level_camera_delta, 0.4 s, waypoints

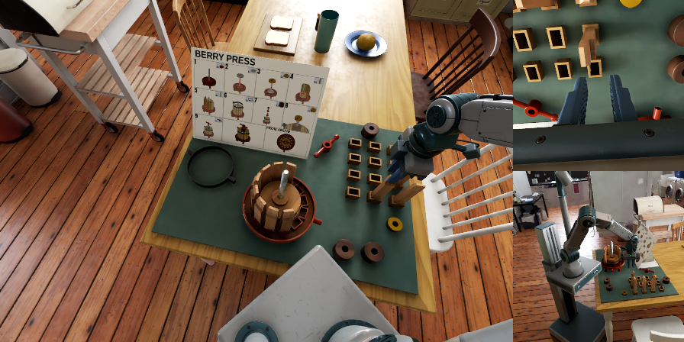R 354 565 308, -2 100 0, -21 0 -98, 24. Base. Head 52 61. Camera 764, 0 87 49, 100 0 0

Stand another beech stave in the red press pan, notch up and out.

R524510509500502500500 B500500500
